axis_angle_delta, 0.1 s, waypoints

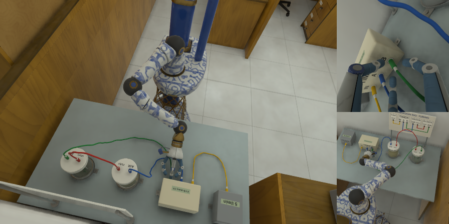R 679 118 45, 87 0 -49, -49 -2 -87, 46, tips 0 -29 147, 28 16 146, -27 16 146. Base. Camera 951 82 1102, -52 -4 -85, -19 98 7

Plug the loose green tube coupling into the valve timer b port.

position: -0.1 -0.1 0.0; rotation: -0.28 0.95 -0.12 0.7; gripper: 6.8; thumb: 0.0 -1.2 0.0; index: 0.8 0.5 0.1; middle: -1.1 0.6 0.1
base: 0.1 0.0 0.0
